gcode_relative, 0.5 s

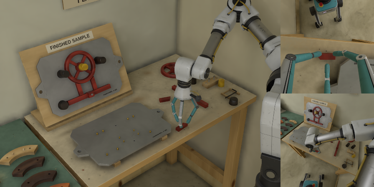R 446 -85 39, 0 0 -100, 71 70 0, 39, tips 0 -26 200, 22 13 200, -22 13 200. Base. Camera -137 1221 1141, 44 -71 -55, -86 -51 -2

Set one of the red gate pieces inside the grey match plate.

G91 G1 X0.5 Y-0.1 Z-13.9 A0.0 B0.0 C0.0 S38.4
